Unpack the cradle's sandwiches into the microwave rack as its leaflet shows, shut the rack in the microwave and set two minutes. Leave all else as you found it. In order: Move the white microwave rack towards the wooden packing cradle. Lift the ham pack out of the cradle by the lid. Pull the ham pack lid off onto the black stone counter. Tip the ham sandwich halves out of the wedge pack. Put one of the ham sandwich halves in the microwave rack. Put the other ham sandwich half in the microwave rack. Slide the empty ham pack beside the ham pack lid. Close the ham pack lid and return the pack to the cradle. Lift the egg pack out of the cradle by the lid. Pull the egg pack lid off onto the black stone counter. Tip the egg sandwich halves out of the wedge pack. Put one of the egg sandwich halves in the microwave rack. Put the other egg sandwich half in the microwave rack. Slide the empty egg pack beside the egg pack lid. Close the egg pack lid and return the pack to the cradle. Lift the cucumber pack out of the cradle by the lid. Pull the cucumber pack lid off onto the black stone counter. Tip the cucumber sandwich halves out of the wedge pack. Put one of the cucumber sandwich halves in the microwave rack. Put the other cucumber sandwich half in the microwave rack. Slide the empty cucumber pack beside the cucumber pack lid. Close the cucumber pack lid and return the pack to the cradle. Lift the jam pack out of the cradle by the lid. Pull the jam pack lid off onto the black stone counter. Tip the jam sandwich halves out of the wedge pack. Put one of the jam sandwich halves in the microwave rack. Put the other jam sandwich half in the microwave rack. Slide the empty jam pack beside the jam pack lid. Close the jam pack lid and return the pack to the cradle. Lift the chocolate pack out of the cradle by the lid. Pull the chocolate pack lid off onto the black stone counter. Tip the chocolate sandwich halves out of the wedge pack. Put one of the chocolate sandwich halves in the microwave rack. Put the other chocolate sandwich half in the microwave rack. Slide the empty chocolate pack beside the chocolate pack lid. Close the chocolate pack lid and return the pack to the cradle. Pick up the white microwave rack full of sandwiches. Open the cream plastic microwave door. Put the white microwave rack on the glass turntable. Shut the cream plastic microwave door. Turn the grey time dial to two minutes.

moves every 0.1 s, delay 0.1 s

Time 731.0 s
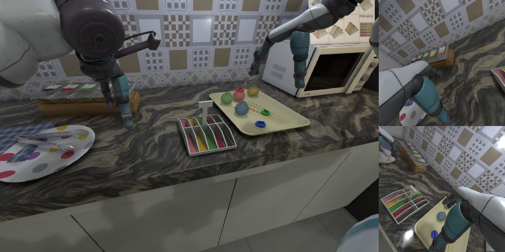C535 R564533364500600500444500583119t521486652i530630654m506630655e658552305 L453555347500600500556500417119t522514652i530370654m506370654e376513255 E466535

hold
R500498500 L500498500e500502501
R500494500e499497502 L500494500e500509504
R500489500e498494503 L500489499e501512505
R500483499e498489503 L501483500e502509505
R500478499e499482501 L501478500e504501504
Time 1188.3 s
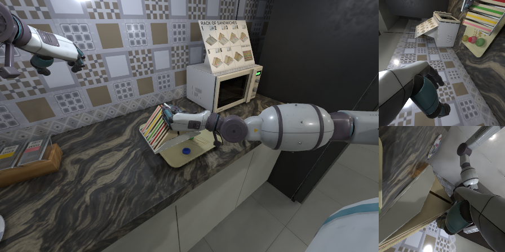C535 R482568381442491581420487442000t521548652i525569654m509556578e643555325 L395533382440559554433500426056t522480653i530404655m506404654e367559251 E466535

B499469492
B499467492
B499466491
B499465491
B499464490
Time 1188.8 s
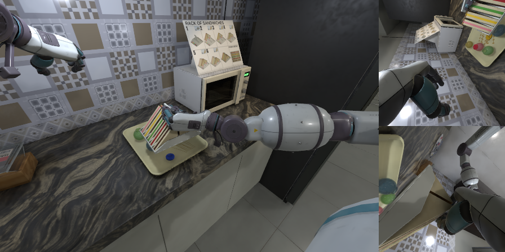C535 R482569381442491581420487442000t521548652i525569654m509556578e643555325 L395534382440559554433500426056t522480653i530404655m506404654e367559251 E466535

B498462490
B498461490
B498460490
B499459490
B499459489
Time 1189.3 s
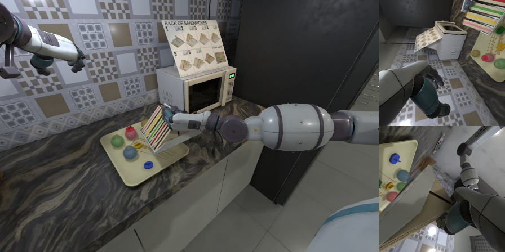C535 R482569381442491581420487442000t521548652i525569654m509556578e643555325 L395533382440559554433500426056t522480653i530404655m506404654e366559251 E466535

B499458489
Rt508535484 B498458489
B498457489
B498457489
B498457489
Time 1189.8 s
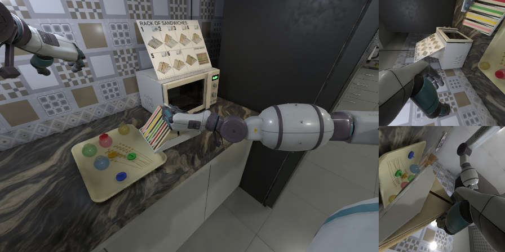C535 R482569381442491581420487442000t522548652i525569654m509556578e643555324 L395534382440559554433500426056t522480653i530404655m506404654e367559251 E466535

B498457489
B499457488
B499457488
B499457489
B498458490
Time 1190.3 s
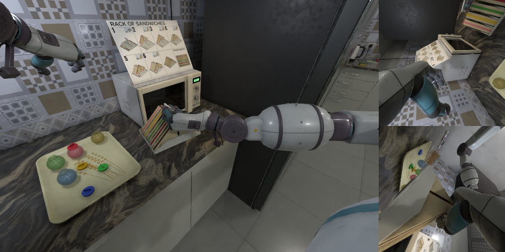C535 R482569381442491581420487442000t522548652i525569654m509556578e643555325 L395533382440559554433500426056t522480653i530404655m506404654e366559251 E466535

B498459489
B498459489
B499460489
B499461490
B499462490
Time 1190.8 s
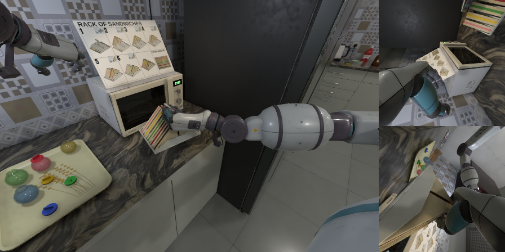C535 R482568381442491581420487442000t522548652i525569654m509556578e643555325 L395533382440559554433500425056t522480653i530404655m506404654e366559251 E466535

B498463491
B498464491
B499465491
B499467491
L500500500 B499469492
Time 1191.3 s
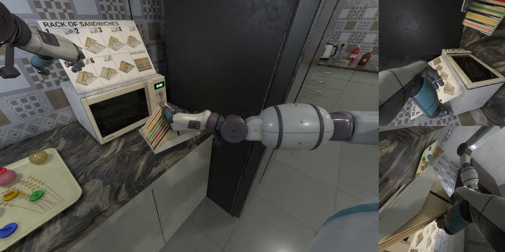C535 R482568381442490581420487442000t522548652i525569654m509556578e643555325 L395533382440559554433500426056t522480653i530404655m506404654e366559251 E466535

B499470492
B499471493
B499473493
B499475494
B499477494
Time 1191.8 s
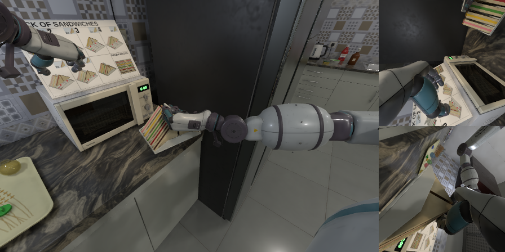C535 R482569381442491581420487442000t522548652i525569654m509556578e643555325 L395533382440559554433500426056t522480653i530404655m506404654e366559251 E466535

B499479494
B500481495
B500483496
B500486496
B499488496
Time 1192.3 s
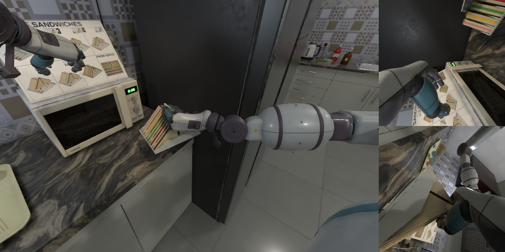C535 R482569381442491581420487442000t522548652i525569654m509556578e643555325 L395533382440559554433500425056t522480653i530404655m506404654e366559251 E466535

B499490497
B500491498
B500494499
B500496499
hold
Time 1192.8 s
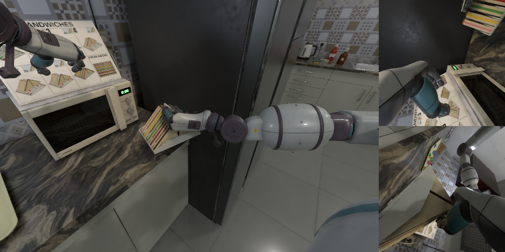C535 R482568381442490581420487442000t522548652i525569654m509556578e643555325 L395533382440559554433500426056t522480653i530404655m506404654e366559251 E466535

hold
hold
E509499
Rt509534484i507466482 E533497
E566494
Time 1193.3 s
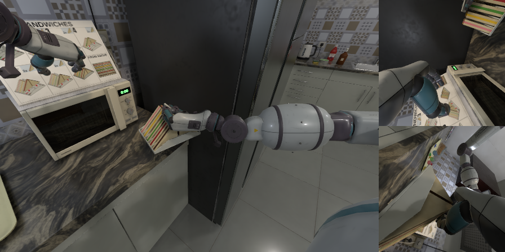C535 R482568382443491581420487442000t522548652i525569654m509556578e644555324 L396533383440559554433500426056t522480653i530404655m506404654e367559252 E466535

E595491
E609490
E601491
E572494
hold
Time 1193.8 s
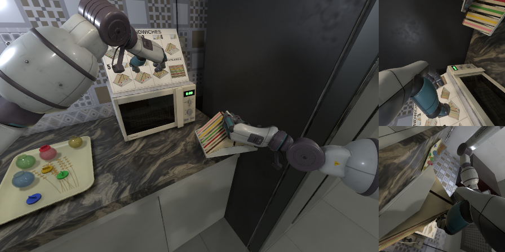C532 R548569375482491598403487481000t522548652i525569654m509556578e670556256 L470534412468559574408500461056t522480653i530404655m506404654e388560305 E491532

hold
hold
hold
hold
hold
L506507502502500501500
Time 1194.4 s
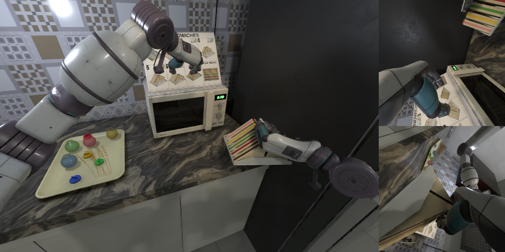C532 R568570367496491599401487495000t522548652i525569654m509556578e672556232 L495535415479559578404500474056t522480653i530404655m506404654e400560320 E499532

L513516505505499502500
L523528508508499503500
L529534511511499503500
L533539512513499504500
L532539513513498504500
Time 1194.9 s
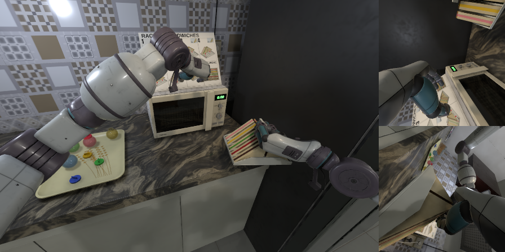C532 R568570367496491599401487495000t522548652i525569654m509556578e672556232 L505546419475548584404499472056t522480653i530404655m506404654e404566321 E499532

L532538512513498504500
L532538512513499504500
L533539512513499504500
L533539513513499504500
L532540513513499504500
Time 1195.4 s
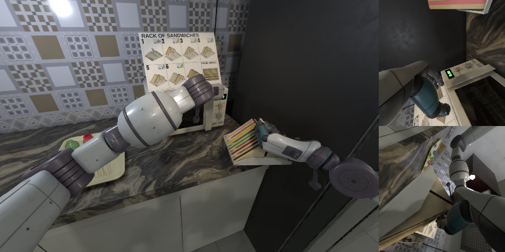C532 R568570367496491599401487495000t522548652i525569654m509556578e672556232 L521564426470527591405499469056t522480653i530404655m506404654e416582321 E499532

L530538512513499504500e528529495
L524530509510499503500e523522495
L517520506507500502500e516515496
L509510503505500501500e509509498
L504507501e505506498
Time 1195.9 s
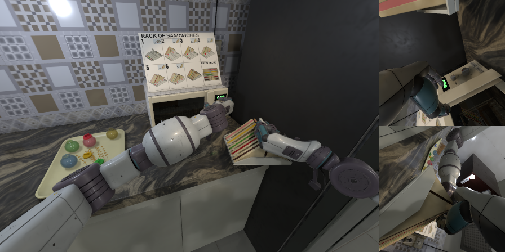C532 R568570367496491599401487495000t522548652i525569654m509556578e672556232 L534579431468511594405500467056t522480653i530404655m506404654e429594319 E499532

Le502502499
L500499500
hold
hold
hold
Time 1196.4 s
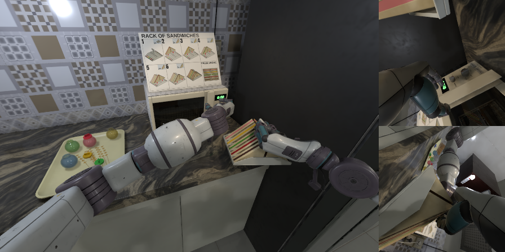C532 R568570367496491599401487495000t522548652i525569654m509556578e672556232 L534580431467509594405500467056t522480653i530404655m506404654e431596318 E499532

hold
hold
L499499499
hold
hold
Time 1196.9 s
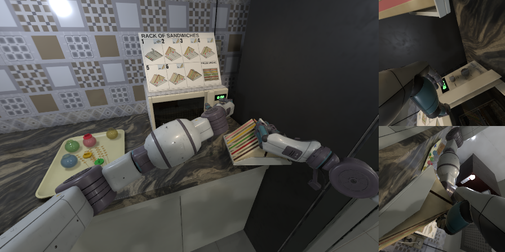C532 R568570367496491599401487495000t522548652i525569654m509556578e672556232 L534580431467509594405500467056t522480653i530404655m506404654e430596318 E499532

hold
L497500508
L494501518
L492502525
L492502525
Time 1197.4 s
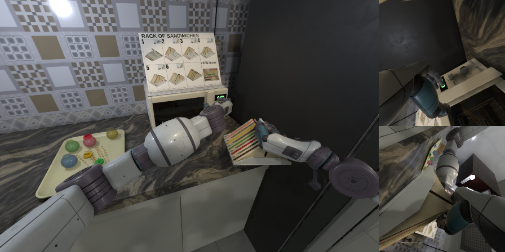C532 R568570367496491599401487495000t522548652i525569654m509556578e672556232 L533580436467509594406500467056t522480653i530404655m506404654e431595319 E499532

L493501520
L495500513
L497500509
L497499507
L498499505
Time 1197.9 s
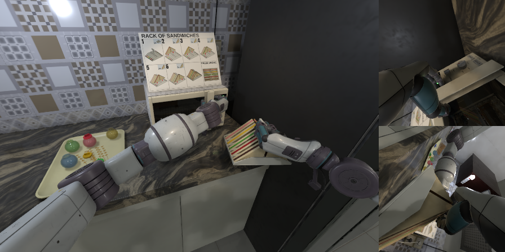C532 R568570367496491599401487495000t522548652i525569654m509556578e672556232 L530581445468509594405500467056t522480653i530404655m506405654e432593320 E499532

hold
L497500503500499500500
Lm499497502
Lt500498500i500502500m500500502
Lt500495500i500505500m500503501
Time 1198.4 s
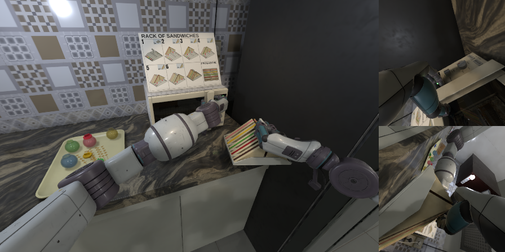C532 R567570367496490599401487495000t522548652i525569654m509556578e672556232 L530581445468509594405500468055t522480653i530404655m506405653e432592320 E499532

Li500505500m500504501
Lt500495500i500505500m500504500
Lt500496500i500505500m500504500
Lt500496500i500505500m500504500
Lt499496500i500505500m500504501
